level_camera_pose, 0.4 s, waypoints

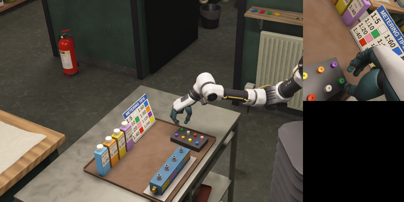R 70 1115 1477, -3 100 2, -100 -2 -2, 21, tips 15 29 124, 24 65 125, 6 64 125, -10 40 66, -22 39 60. Base. Camera 1198, -3 56 83, 100 6 0
R518779619497600502400498498021t500500500i500500500m500500500r500500500l500500500 B500500500

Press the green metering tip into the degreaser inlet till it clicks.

R517782619500600500400500494020r500500501l501500499
